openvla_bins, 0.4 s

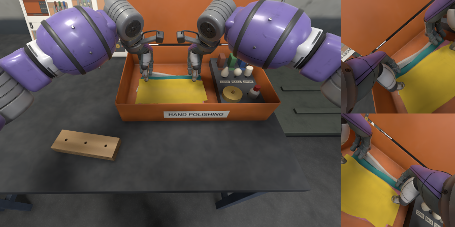R 80 -140 568, 0 74 68, -9 -67 73, 30, tips 15 24 124, 21 69 125, 4 69 125, -12 70 122. L -82 -140 568, -1 74 67, -9 67 -74, 29, tips 15 -25 124, 21 -68 125, 4 -69 125, -12 -69 121. Base. Head 0 54. Camera 440, 0 -59 -81

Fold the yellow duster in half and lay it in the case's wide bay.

128 144 104 121 128 128 79 128 128 128 128 128 128 128 128 128 128 128 128 128 144 104 122 128 128 78 128 128 128 128 128 128 128 128 128 128 128 128 128 128 128 128 128
